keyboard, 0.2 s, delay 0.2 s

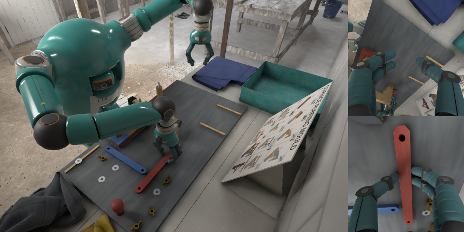R -36 657 499, 1 100 -1, 81 -1 -59, 22, tips 0 -22 145, 12 18 146, -12 18 146. L 104 481 889, -1 100 -1, 99 1 -12, 38, tips 0 28 145, 12 -27 146, -12 -27 147. Base. Camera 686, -1 67 74, 100 2 0

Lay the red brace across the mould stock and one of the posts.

R> x19
